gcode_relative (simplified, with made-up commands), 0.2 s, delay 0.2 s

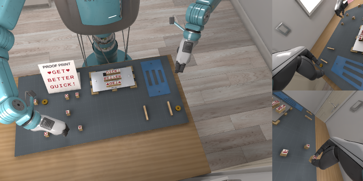R 626 -242 84, 0 -1 -100, 49 87 -1, 2, tips 15 33 124, 16 58 125, 6 44 67. L 481 269 185, 0 0 -100, -91 42 0, 10, tips 15 -29 124, 15 -65 125, 7 -43 74. Base. Camera 868 -30 876, -41 14 -90, 22 97 5

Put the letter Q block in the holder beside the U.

T1 G91 G1 X-37.4 Y28.8 Z-0.6 A-1.1 B0.3 C16.8 S0.0
T1 M100 (middle) 0.1 1.1 -2.3
T2 G91 G1 X0.0 Y0.0 Z0.0 A0.0 B0.0 C0.0 S9.9
